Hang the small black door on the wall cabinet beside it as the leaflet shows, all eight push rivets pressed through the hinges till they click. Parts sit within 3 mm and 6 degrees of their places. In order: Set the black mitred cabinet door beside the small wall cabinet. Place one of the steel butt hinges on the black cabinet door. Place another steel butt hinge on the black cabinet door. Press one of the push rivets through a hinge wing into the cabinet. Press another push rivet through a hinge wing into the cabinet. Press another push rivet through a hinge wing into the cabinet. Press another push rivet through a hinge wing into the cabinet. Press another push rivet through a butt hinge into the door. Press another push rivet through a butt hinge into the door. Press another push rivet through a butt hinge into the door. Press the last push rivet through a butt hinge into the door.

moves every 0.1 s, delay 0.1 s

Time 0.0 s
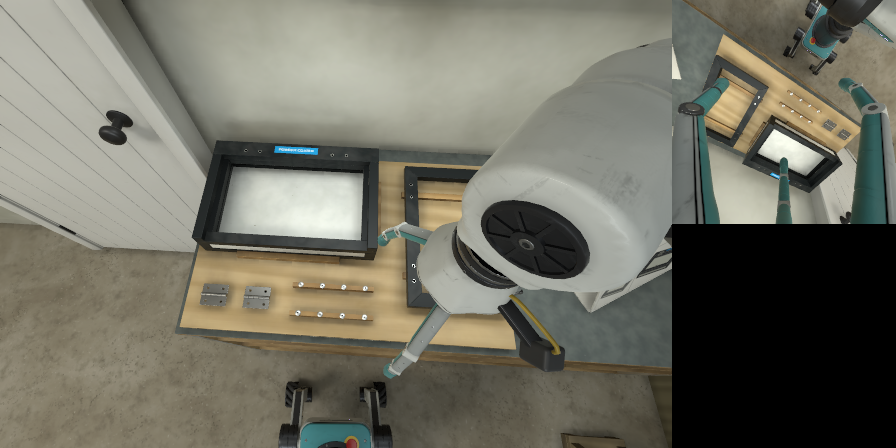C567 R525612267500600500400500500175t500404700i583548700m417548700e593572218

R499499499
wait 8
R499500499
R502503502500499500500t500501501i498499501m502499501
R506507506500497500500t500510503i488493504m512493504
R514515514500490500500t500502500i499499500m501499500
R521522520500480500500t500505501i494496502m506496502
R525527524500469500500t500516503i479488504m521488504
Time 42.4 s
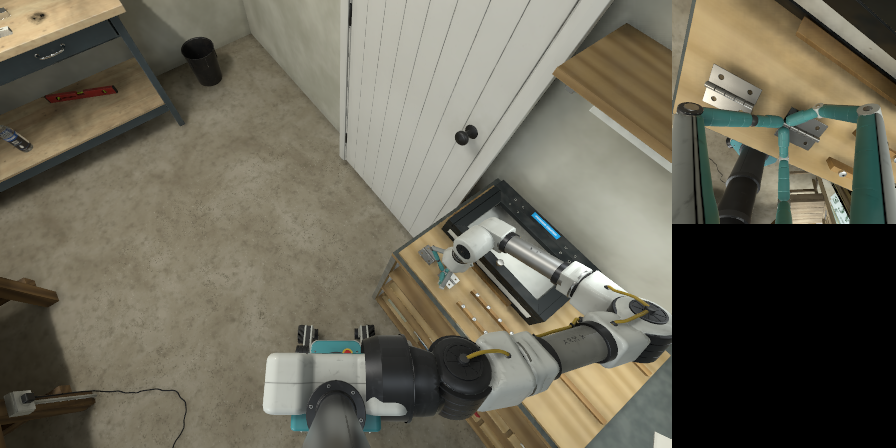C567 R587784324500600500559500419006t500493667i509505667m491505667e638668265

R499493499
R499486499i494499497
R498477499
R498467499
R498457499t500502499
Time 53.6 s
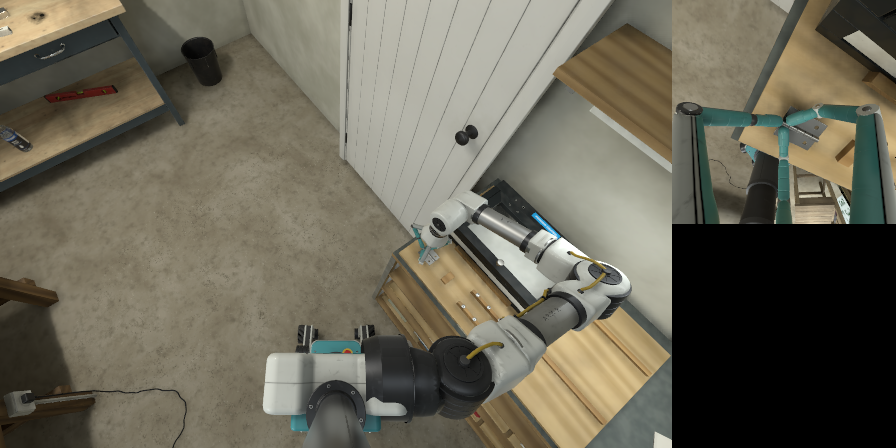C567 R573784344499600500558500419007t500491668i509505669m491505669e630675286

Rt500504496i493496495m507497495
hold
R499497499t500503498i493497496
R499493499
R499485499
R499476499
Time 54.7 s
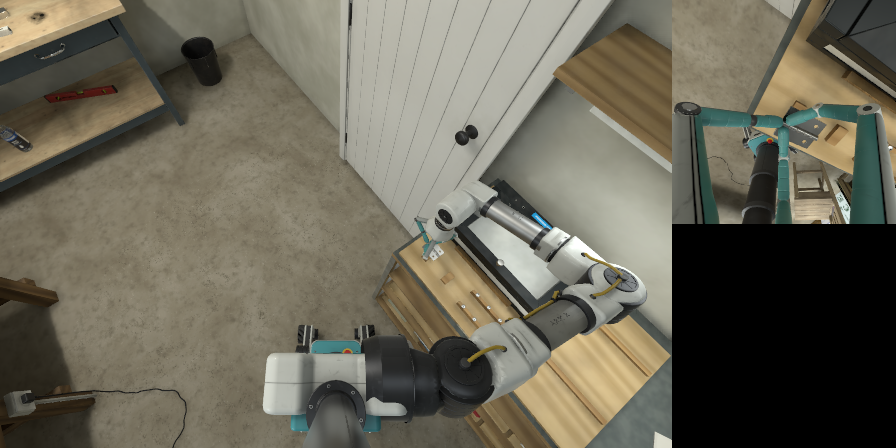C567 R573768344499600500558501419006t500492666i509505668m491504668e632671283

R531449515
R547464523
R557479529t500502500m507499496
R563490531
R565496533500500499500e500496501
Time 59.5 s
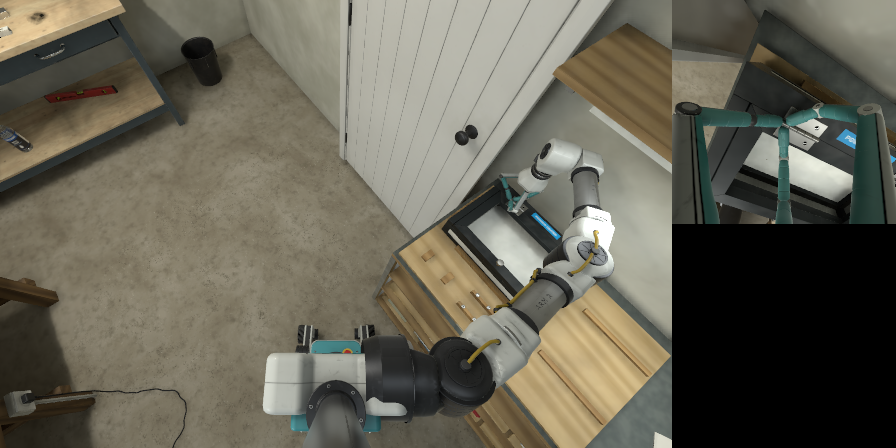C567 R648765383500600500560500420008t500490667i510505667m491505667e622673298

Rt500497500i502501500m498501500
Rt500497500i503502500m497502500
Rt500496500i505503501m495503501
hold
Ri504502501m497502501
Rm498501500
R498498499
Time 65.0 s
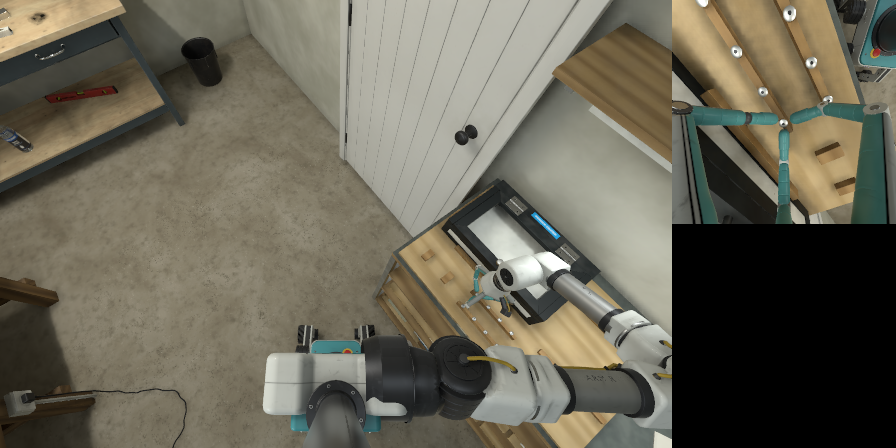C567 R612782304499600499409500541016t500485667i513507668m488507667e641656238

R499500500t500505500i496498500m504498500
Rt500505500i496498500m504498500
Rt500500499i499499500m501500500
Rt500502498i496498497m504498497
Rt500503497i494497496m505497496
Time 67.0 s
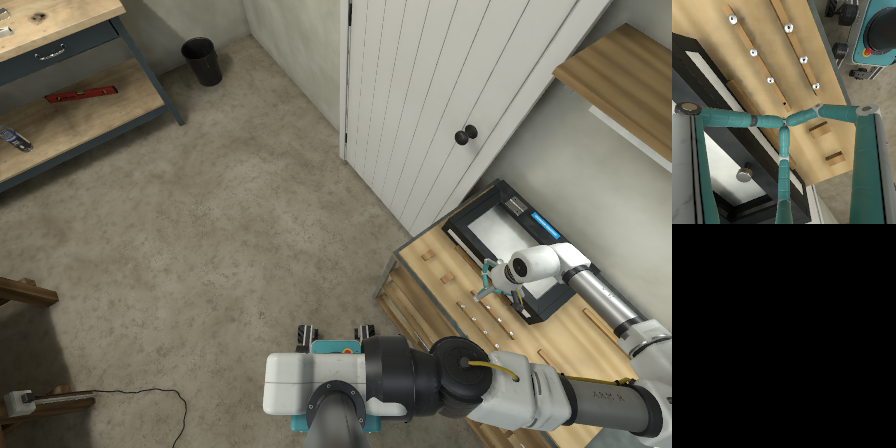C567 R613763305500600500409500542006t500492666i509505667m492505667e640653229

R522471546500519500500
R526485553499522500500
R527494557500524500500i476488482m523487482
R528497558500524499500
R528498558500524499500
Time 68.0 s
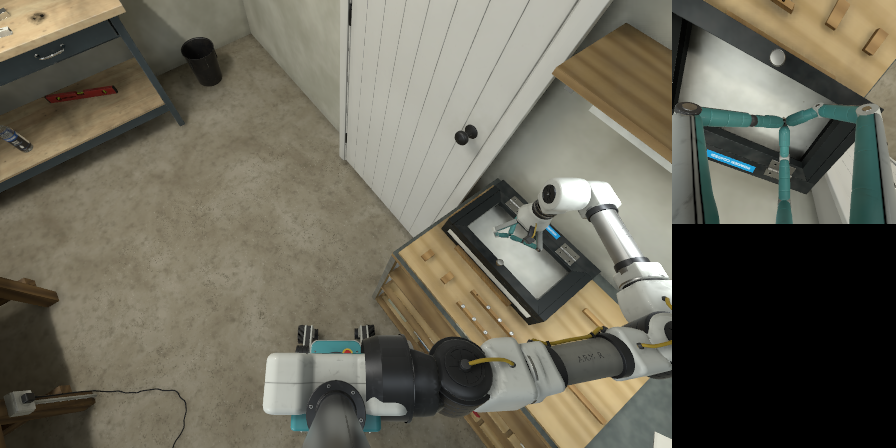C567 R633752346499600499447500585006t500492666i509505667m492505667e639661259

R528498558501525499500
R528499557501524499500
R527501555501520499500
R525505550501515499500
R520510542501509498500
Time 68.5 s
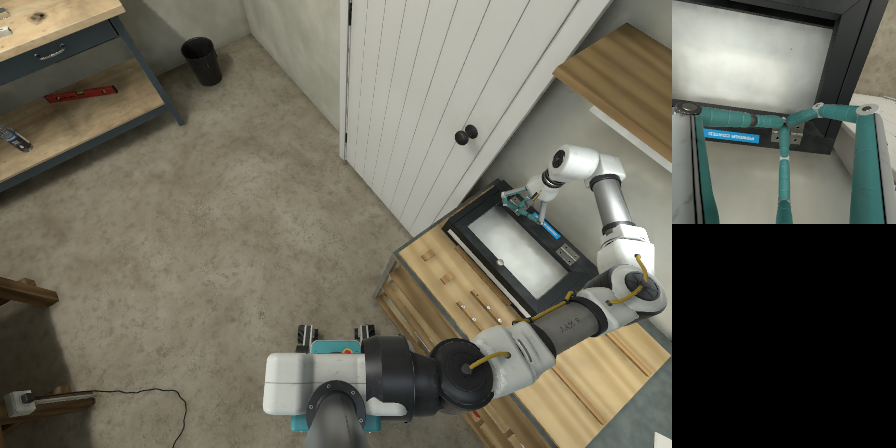C567 R645752370498600499478500598006t500492666i509505667m492505667e632664282

R516513532501505498500
R510514519
R505512510
R501507503
R499503500
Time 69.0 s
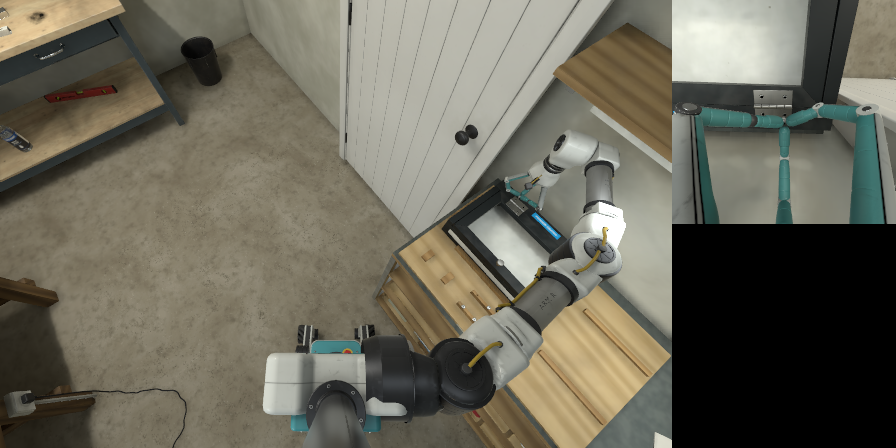C567 R652757383499600500486500599006t500492666i509505667m492505667e622669298

Rt500516491i475489481
hold
hold
hold
hold
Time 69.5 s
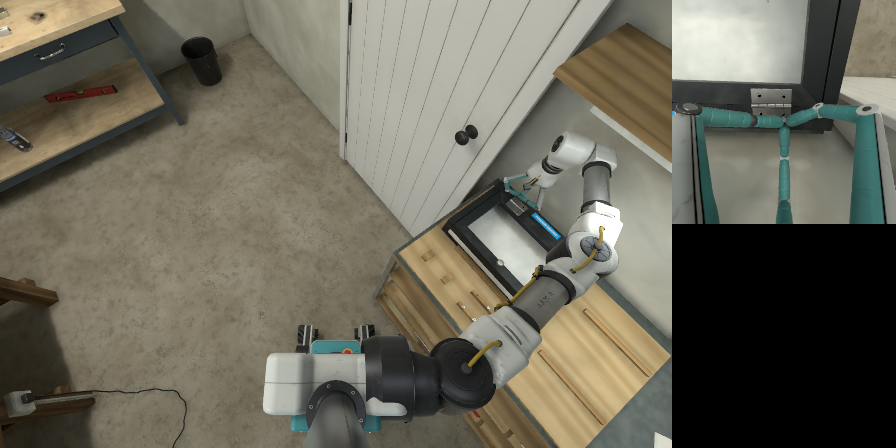C567 R652758383500600500486500599006t500492666i509505667m492506667e622669299

R499499498
R500501498
R500503498
R499505498
R498505498
R498505498
R498505498
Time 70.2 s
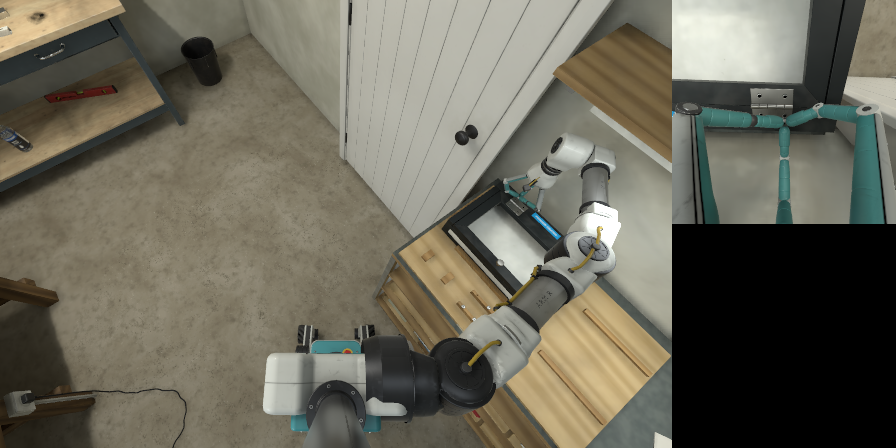C567 R652760383500600500486500599006t500492666i509505667m492506667e621670299

R498505498t500515491i474490481m524486481
R498504498
hold
hold
hold
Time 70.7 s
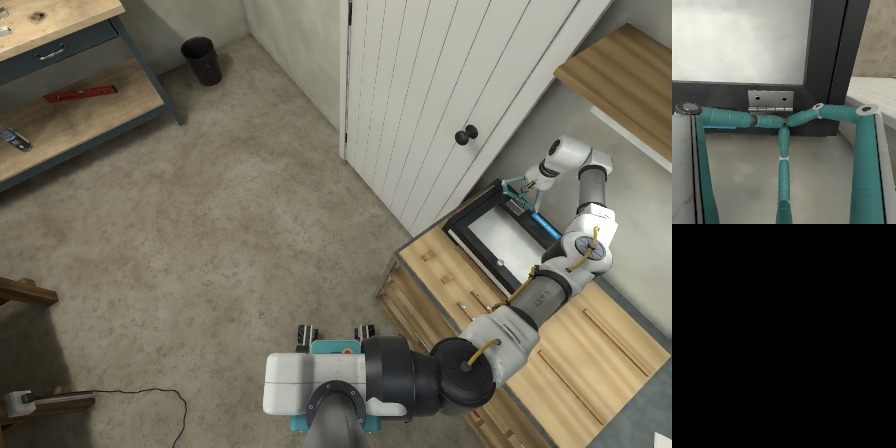C567 R652763383500600500486500599006t500492666i508506667m491505667e621671300

hold
R499499498
R498501498i477488483m526489481
R498503498
R498505498
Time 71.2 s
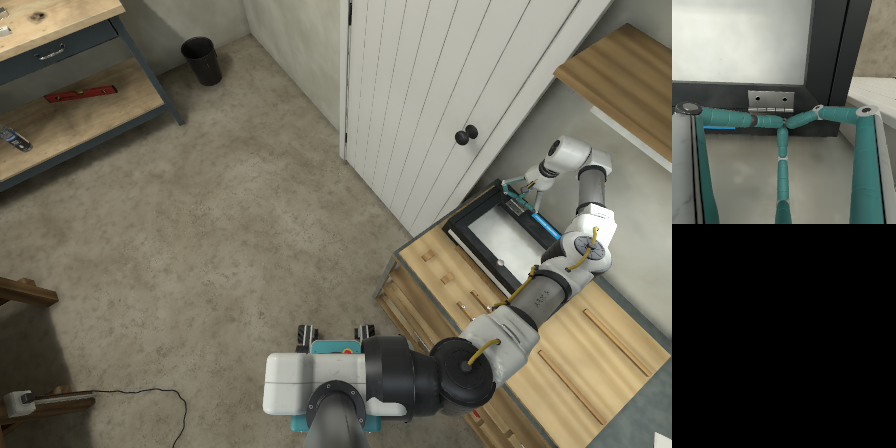C567 R652763383500600500486500599006t500492666i507507666m490504667e621672300

R499506498
R499506498
R499508498
R499510498
R499512498t500514492i478487484m526490481
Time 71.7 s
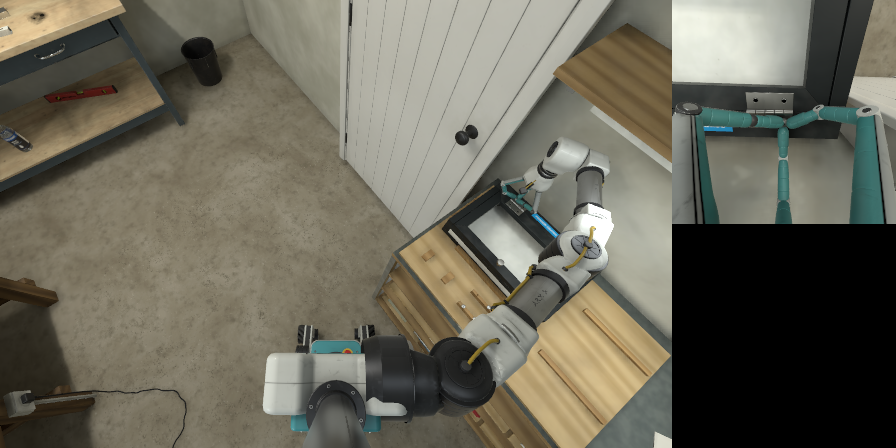C567 R653764384500600501486499599006t500493666i507507666m490504667e621673302

R499514497t500517488i479485485m524487484
R499516497
R499517497
R500500499500500500500
R500500499499500500500
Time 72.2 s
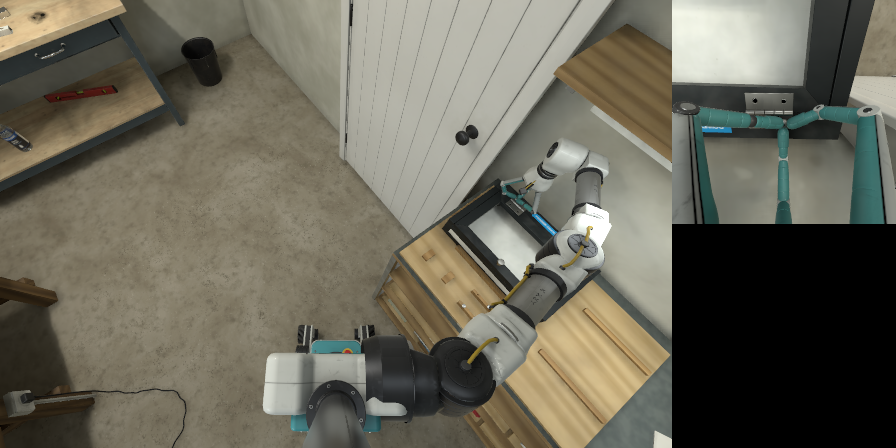C567 R654765385500600501487499599006t500492664i507507664m490505665e621674303

hold
hold
hold
hold
R499499497499499500500t500514492i484489490m518491490
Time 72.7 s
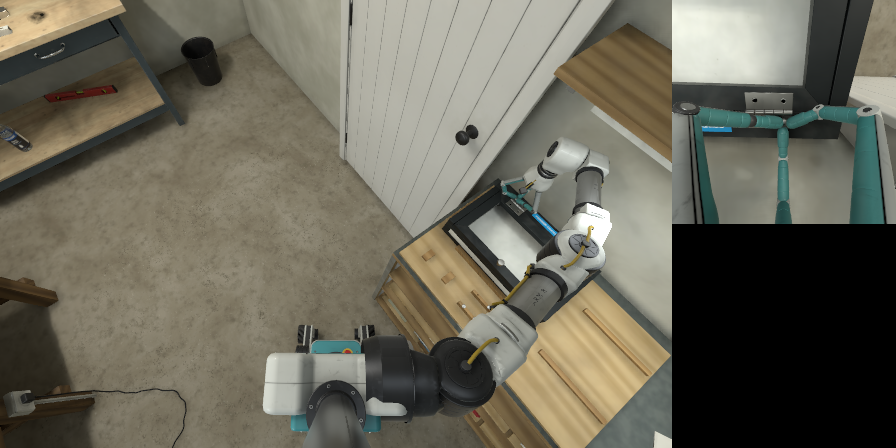C567 R653765384500600501487499599006t500492665i507506665m490504666e621673302

R499497497t500505497i494496497m507497497
R499491497t500499500i500500501m500500501
R499484496t500498500i501500500m499500500
R497472492t500497500i502501500m498501500
R493464485501498500500t500496501i504502500m496503500
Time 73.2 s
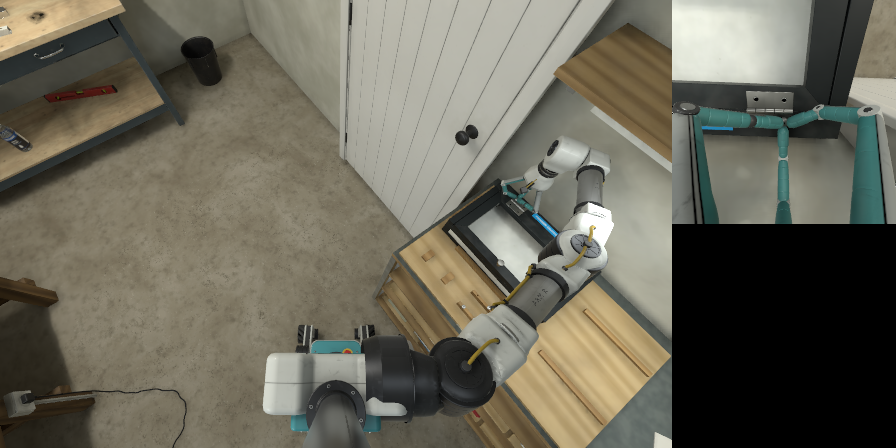C567 R653763383500600499486501599006t500491665i507507666m491504667e620672301

R487466469500494500500t500496502i504501501
R481473453500489500500t500496502i504500501m498502501
R476483441500484501500
R474491435500481501500
R473496433499478501500m500501500
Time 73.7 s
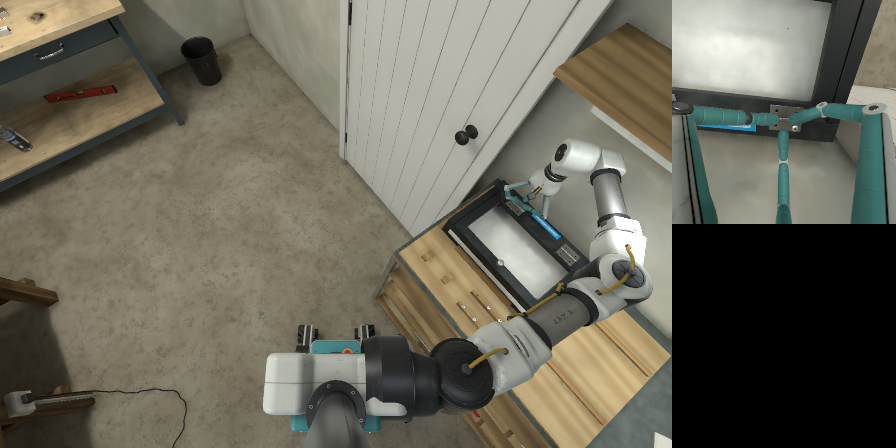C567 R648752371501600500476500597017t500485667i513507667m487507667e632665283

R473498432499477501500
R473498432499477501500
R473498432499477501500
R473498433499476501500
R474499433499476501500
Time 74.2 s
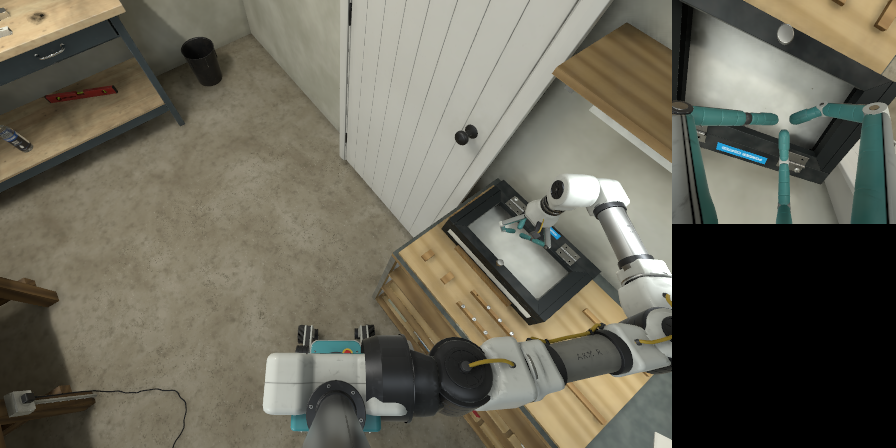C567 R638752345501600500448500585018t500485667i513507667m487508667e640660257

R474499433499476501500
R474499433499477501500e498487442
R474498433499477501500
R474500434499477501500
R474505435499478501500
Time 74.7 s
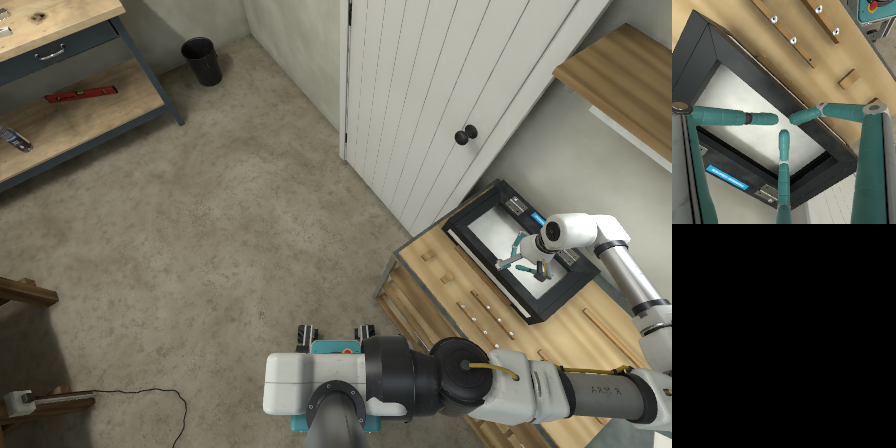C567 R629752318501600500423501564018t500485667i513507667m487508667e640654233

R476513439500480501500
R480530451500485501500
R485545465500490501500e497498489
R491554480
R495555490
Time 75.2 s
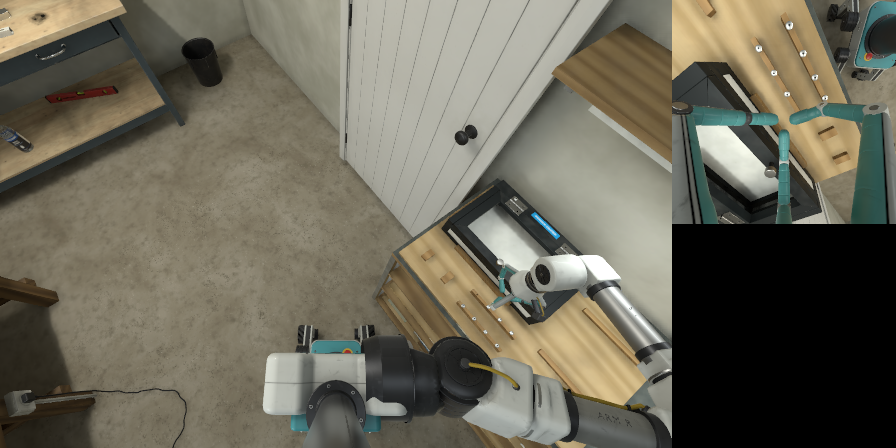C567 R621760297500600500410500543018t500485667i513507667m487508667e637649218

R497549495
R499541497
R498529498
R499519499
R498510500
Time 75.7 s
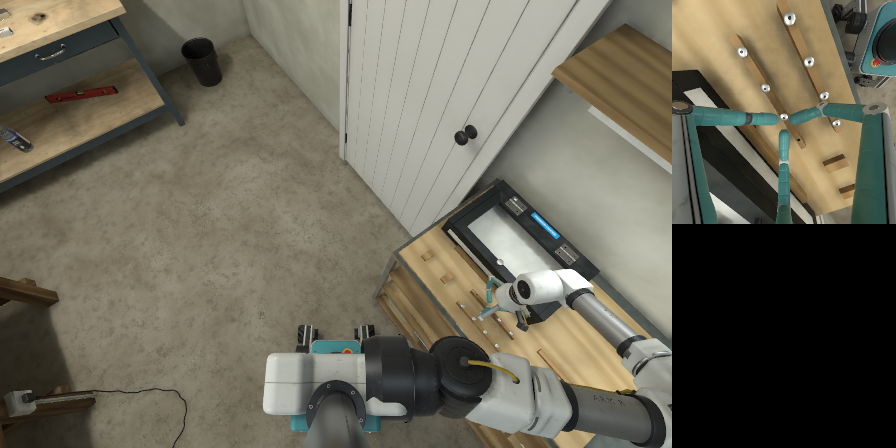C567 R620780294500600500409500541018t500485667i513507667m487508667e639653226

R499504500
hold
R499500499
hold
hold
hold
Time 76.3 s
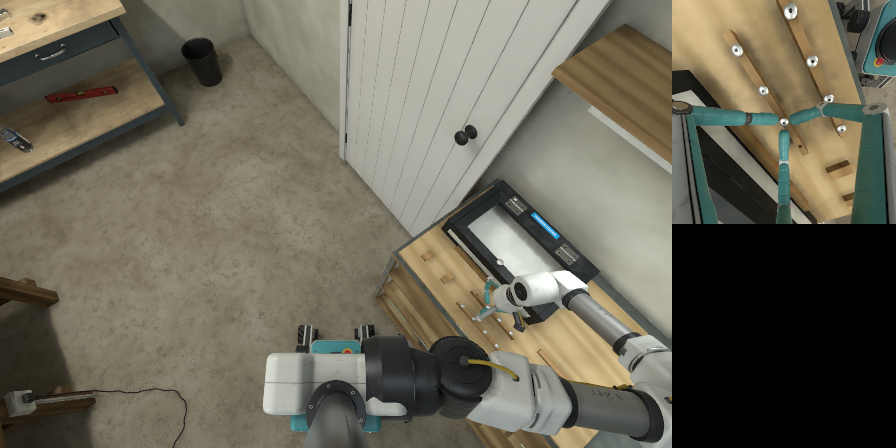C567 R620783294500600500409500541018t500485667i513507667m487508667e639653227

R498500499t500504500i496498500m504497500
R498501499
Rt500504500i496498500m504497500
Rt500504500i496498500m504498500
Rt500504500i496498500m504498500
Rt500499500i500499500m501500500
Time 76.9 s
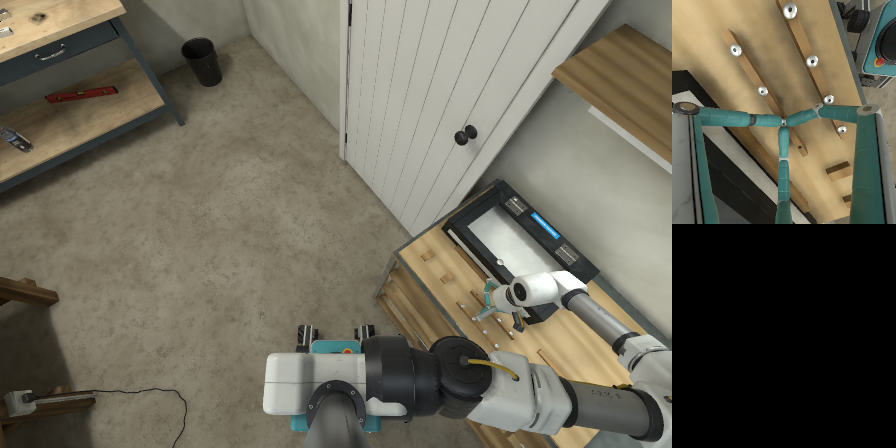C567 R620783294500600500409500541007t500491667i508505667m491505668e640653228

Rt500501498i497498497m504498497
Rt500503498i495497496m506497496
Ri495498497m505498497
Rt500502499
hold
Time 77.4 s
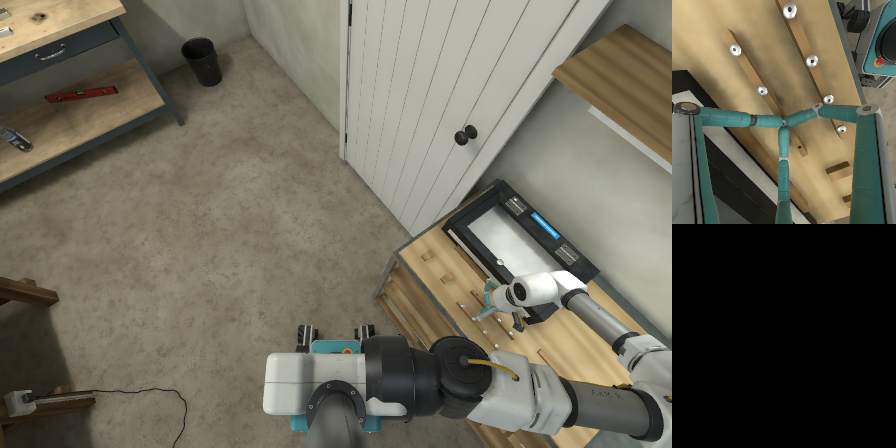C567 R620783294500600500409500541006t500491666i508505667m491505667e640653228

hold
R499495499t500504497i492496495m508496495
R499491499t500505497i491495495m509495495
R499483499t500506497m510495494
R499474500i490495494m511494494e496498485
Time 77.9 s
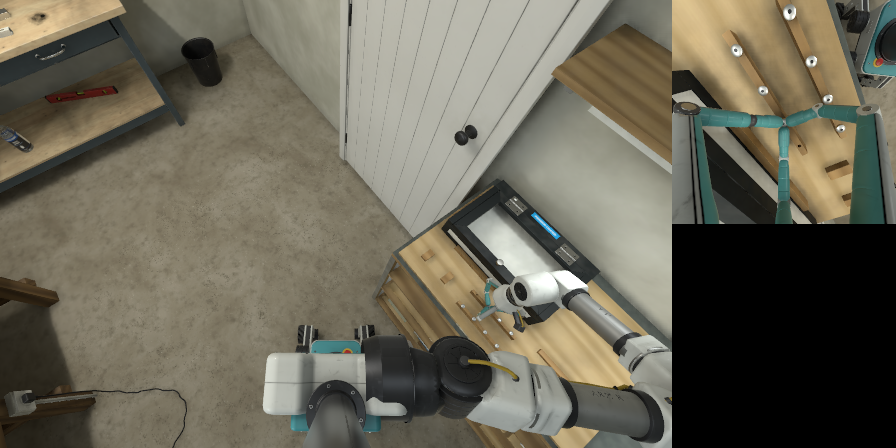C567 R620782294500600500409500541006t500492666i508505667m491505667e639653227

R499464500t500507496i489494493m511494493
R499456501i488494493m512493493
R501447504500501500500t500508495i487494492m512493492
R503442509499502500500
R509446522499507500500t500509494i486493491m514492491e499500496
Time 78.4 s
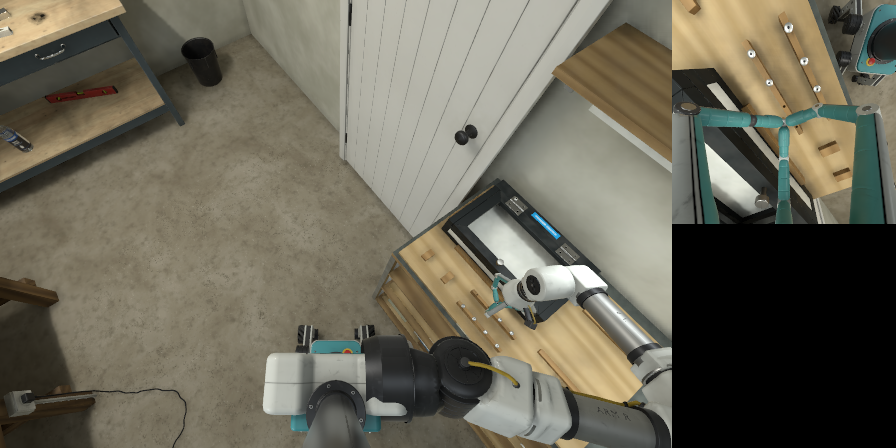C567 R620766295500600500409500541006t500491666i509504667m492505667e637650219

R515455536499513500500t500510494i485493490e504508514
R521471549500519500500i484492490m515491490
R524485556500522500500
R526494559500524500500t500511493i483491489m517490489
R526497561500524499500t500512493i482491488m517490488
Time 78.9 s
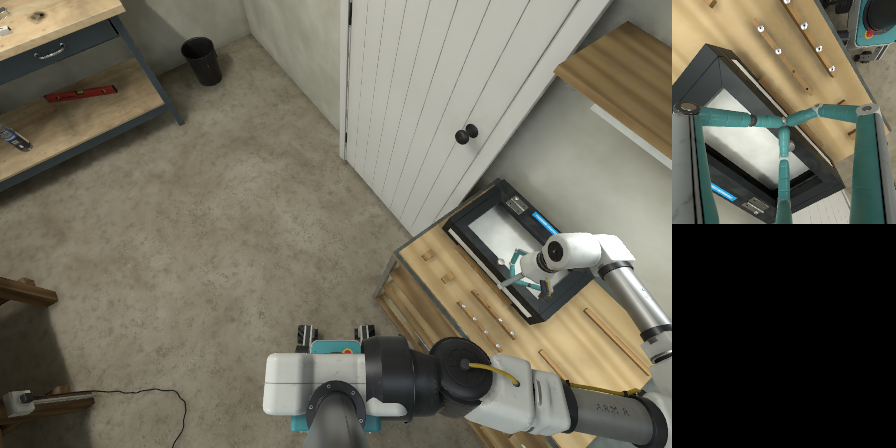C567 R627751311499600499420500560006t500492666i509504667m492505667e639651225

R527498561500525499500
R526499561501524499500t500513492i480491487m518489487
R527499560501524499500
R527499560501524499500t500514491i479490486m519488486e498513557
R527498560500525499500i478490485m520488486e495511559
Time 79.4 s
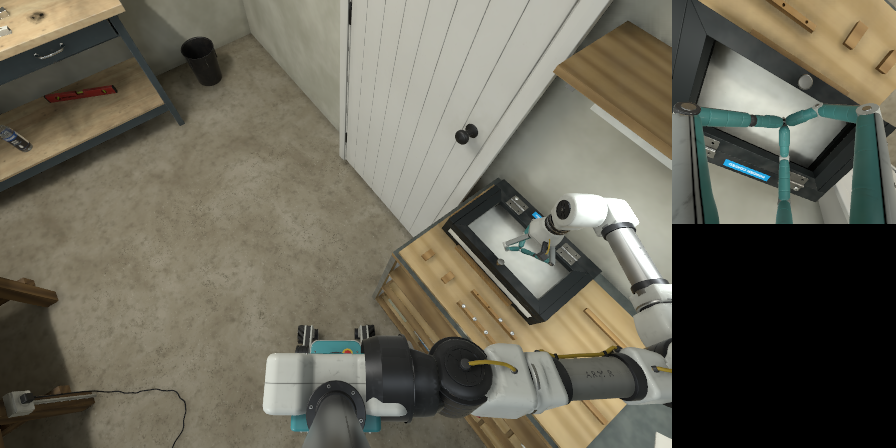C567 R638751335499600499444500583006t500492666i509504667m492505667e641657246

R526498560501525499500t500515490i477489484m521487485
R526498560501524499500
R526499559501523499500t500516489i476489483m522487483
R525501557501520499500
R523505553501516499500
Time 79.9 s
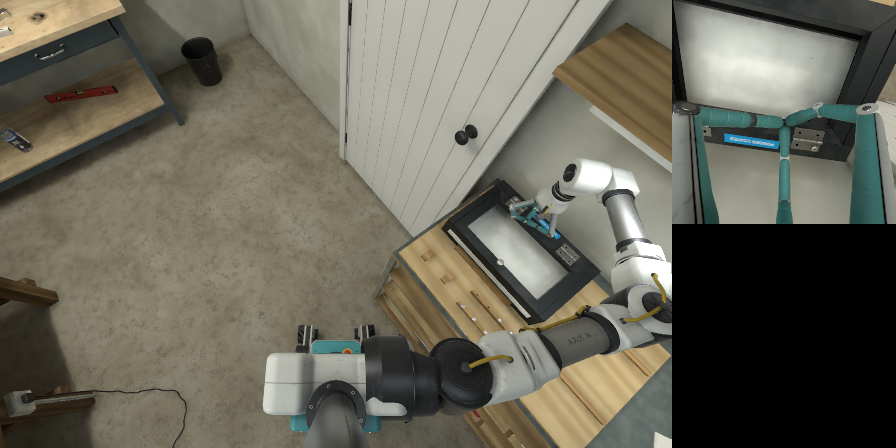C567 R649752360499600499475500597006t500492665i509504667m493506667e637663270

R519509543
R515513533
R509514520500502498500t500516490i475490483m520485484
R504512510
R501507503
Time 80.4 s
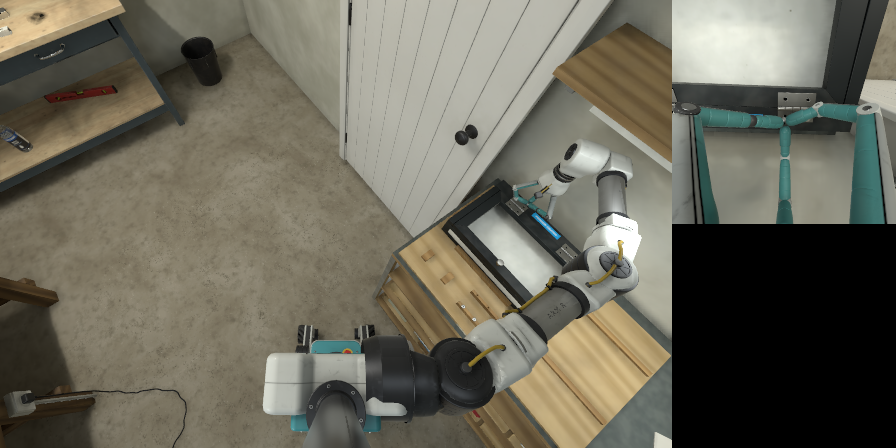C567 R656757375499600499486501599006t500492665i510504667m493506667e627668291

R500503500501500499500
hold
hold
hold
hold
hold
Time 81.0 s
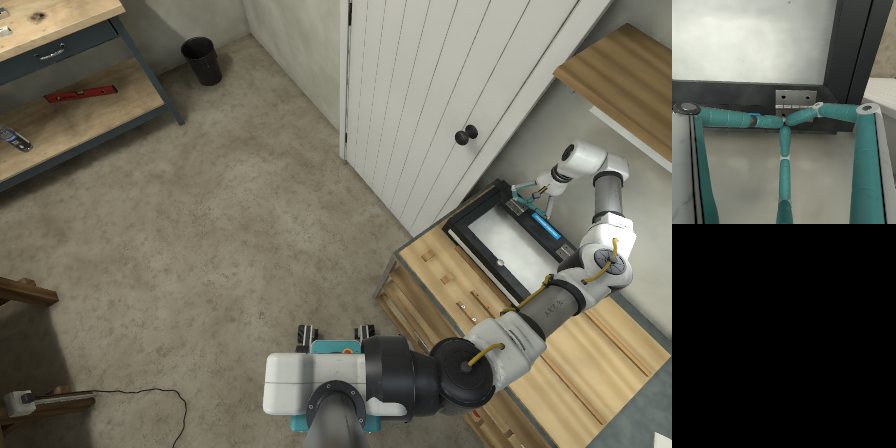C567 R657759376500600500486500599006t500492665i510504667m493506667e626669292

hold
Rt500515490i474491482
R498498497
hold
hold
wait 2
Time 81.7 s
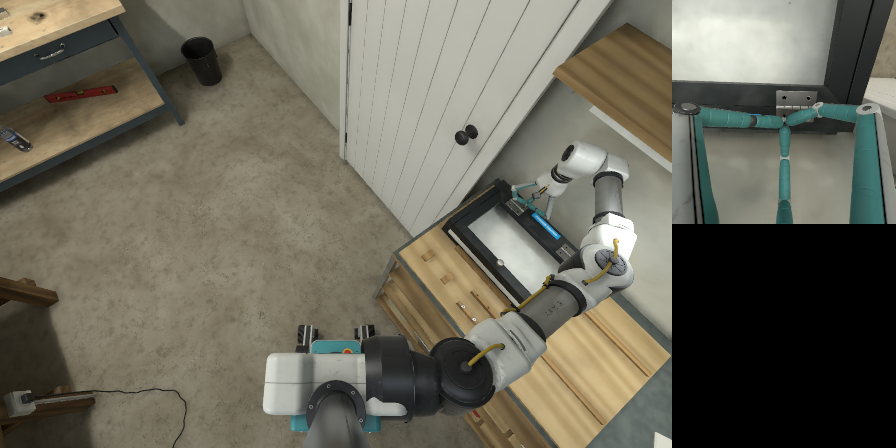C567 R657759376500600500486500599006t500492665i509504667m493506667e627669292

hold
R499499499
R500501499
R500504499
R499505499
R498506499
R498505499
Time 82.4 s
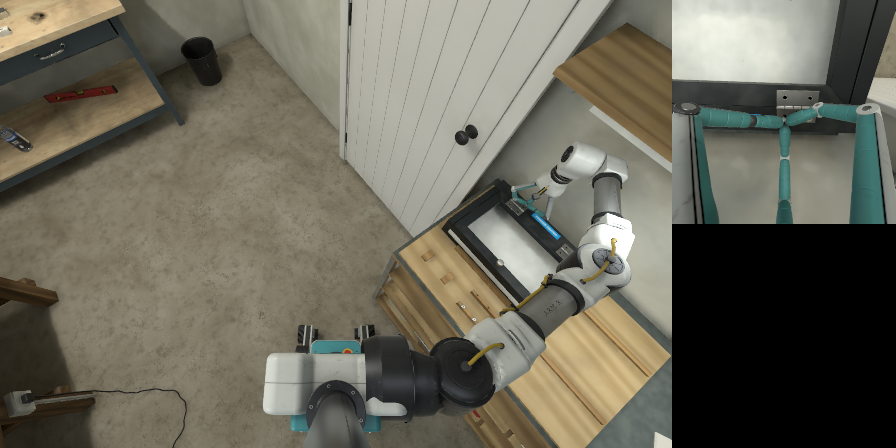C567 R657760376500600500486500599006t500492665i509504667m493506667e626670293

R498505498t500515491i473492481m520484483
R498504498
hold
hold
Ri478489484m524488483
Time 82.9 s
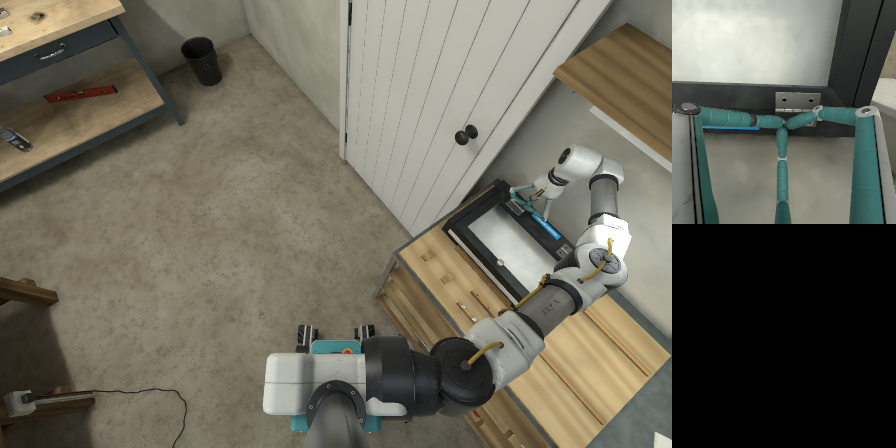C567 R657763376500600500486500599006t500492665i506507666m489503667e626671293

hold
hold
R499500498
R499502498i479488484m525488482
R499504498
R499505498
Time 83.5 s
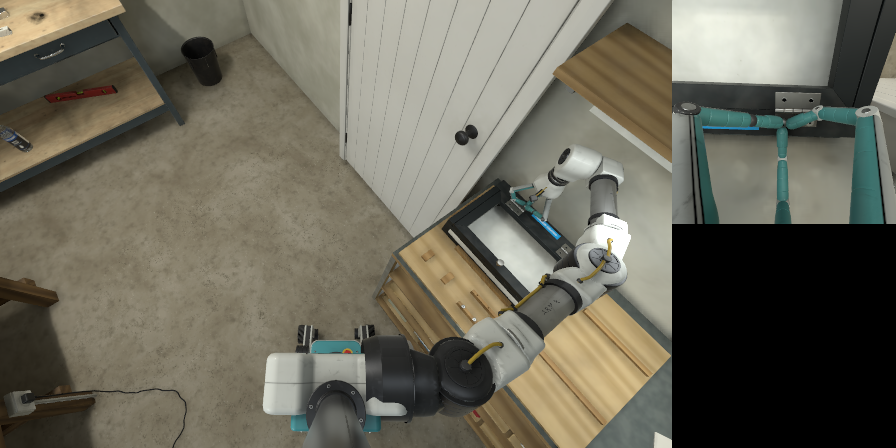C567 R657763376500600500486500599006t500492665i506507666m489503667e626671293

R499506498
R499506497t500514492i479487484m526489482
R499508497
R499510498
R499512498
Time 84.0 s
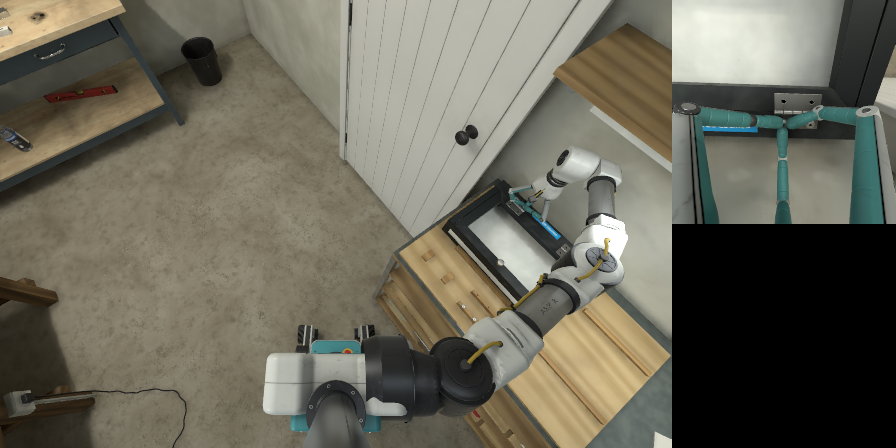C567 R658765377500600500486500599006t500492665i506507666m490504667e626672294

R499514497t500516489i480485485m524488484
R499516497
R499517497
R500501500500500500500
hold
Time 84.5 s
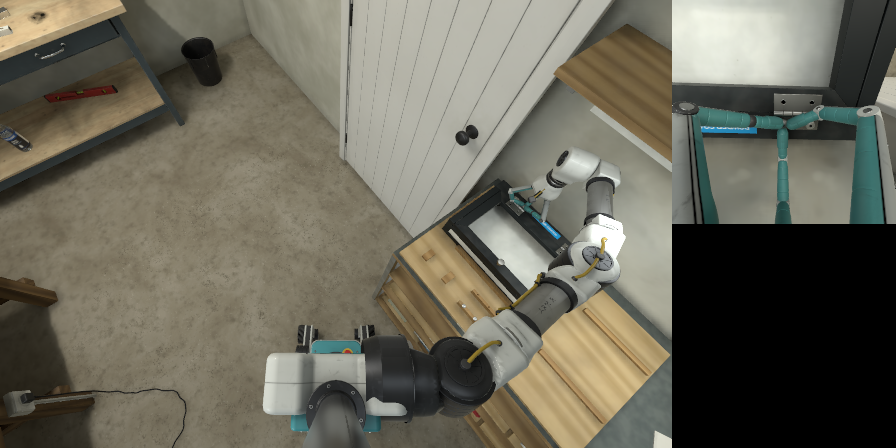C567 R659765378500600501487499599006t500492663i506507664m489504665e626673296

hold
hold
hold
hold
R500501499i481487487m523490486
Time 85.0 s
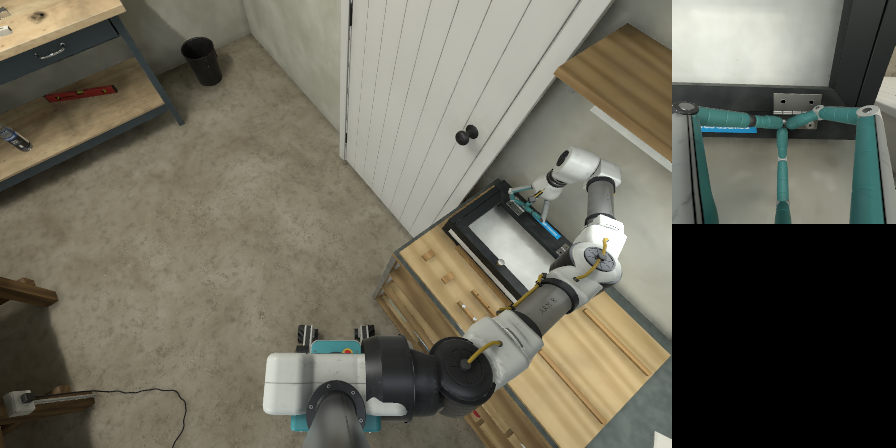C567 R659765377500600501487499599006t500492664i506507665m490503666e626672295

R500499499t500508496i490493495m512495495
R500497499t500499500i499500500m501500500
R500491499i501500500m499500500
R500484498t500498500i501501500m498501500
R497472493t500497500i501501499m497502500
